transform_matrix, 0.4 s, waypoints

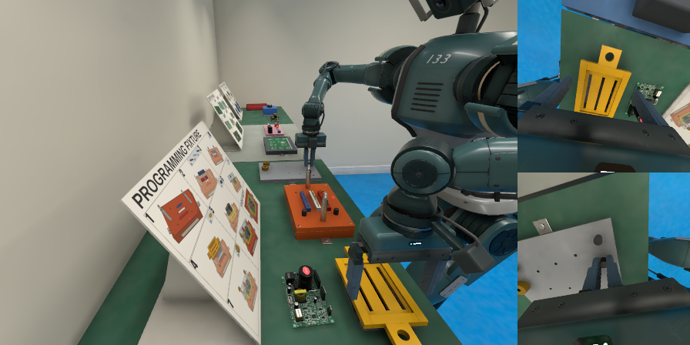R 314 -265 30, 0 0 -100, -100 0 0, 12. L 329 369 72, 0 0 -100, 100 2 0, 110. Base. Camera 540 643 400, -2 -91 -41, -100 4 -2
right matrix: 0.002 -1.000 -0.002 0.314 -1.000 -0.002 0.003 -0.265 -0.003 0.002 -1.000 0.030; gripper: 0.012
left matrix: -0.023 1.000 0.002 0.329 1.000 0.023 0.004 0.369 0.004 0.002 -1.000 0.072; gripper: 0.110
base: 0.000 0.000 0.000

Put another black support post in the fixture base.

right matrix: 0.002 -1.000 0.002 0.331 -1.000 -0.002 0.004 -0.240 -0.004 -0.002 -1.000 0.093; gripper: 0.000
